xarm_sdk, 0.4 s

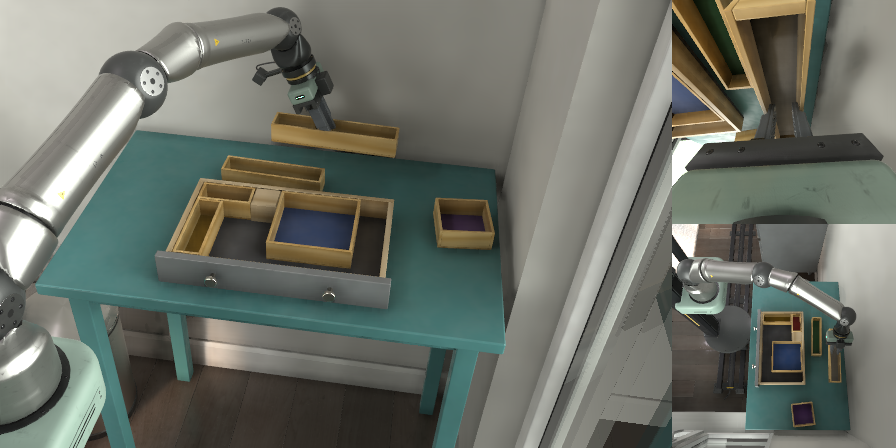R 715 -341 106, -1 -42 -91, 100 -3 1, 22. Camera -508 -500 884, 76 8 -64, 14 -99 4
arm.set_servo_cartesian([714.6, -340.7, 105.5, 179.5, 25.0, 87.8])
arm.set_gripper_position(171)

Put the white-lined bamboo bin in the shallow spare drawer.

arm.set_servo_cartesian([635.3, -328.6, 114.7, 179.6, 25.1, 88.3])
arm.set_gripper_position(227)
